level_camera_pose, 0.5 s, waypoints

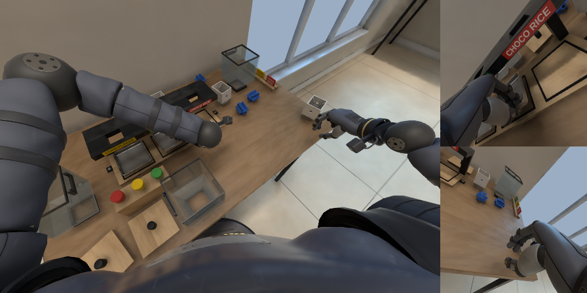R 348 455 343, -8 97 24, -31 -26 91, 16, tips 15 31 124, 24 63 125, 7 62 125, -10 40 66, -22 39 59. L -140 511 349, -28 96 6, 62 23 -75, 0, tips 16 -41 123, 25 -52 124, 7 -53 125, -10 -41 58, -21 -39 54. Base. Camera 1307, 0 85 52, 100 0 0
R587614336492597524469474591016t500500500i500500500m500500500r500500500l500500500 L465628337472596506562523425000t500500500i500500500m500500500r500500500l500500500 B500500500

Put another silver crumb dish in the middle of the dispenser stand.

R587614336491597524469474592016l500501500 L465630337474596504562520424000t505466480i494518491m497518489l501501501
